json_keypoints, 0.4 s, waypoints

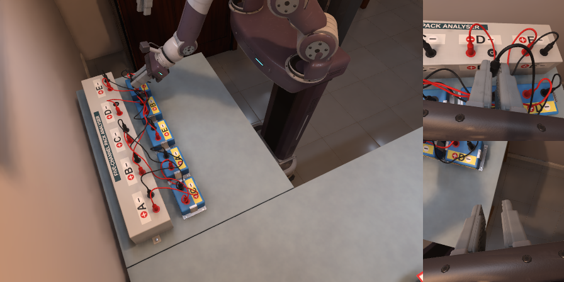R 415 -337 259, 31 14 -94, 41 -91 0, 25. L 547 -76 177, 80 -16 -58, -21 -98 -1, 12. Base. Camera 615 655 870, -24 -49 -84, -90 43 0
{"right": {"points": [378.0, -353.8, 372.0, 406.3, -316.2, 259.3, 424.6, -357.4, 259.2]}, "left": {"points": [451.2, -56.7, 247.1, 543.4, -91.9, 177.0, 550.0, -61.1, 177.3]}, "base": [0.0, 0.0, 0.000]}

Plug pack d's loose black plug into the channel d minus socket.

{"right": {"points": [378.4, -353.5, 371.9, 406.6, -316.0, 259.2, 425.0, -357.3, 259.1]}, "left": {"points": [511.4, -84.0, 241.1, 604.6, -114.2, 171.0, 608.7, -94.5, 170.9]}, "base": [0.0, 0.4, 0.000]}
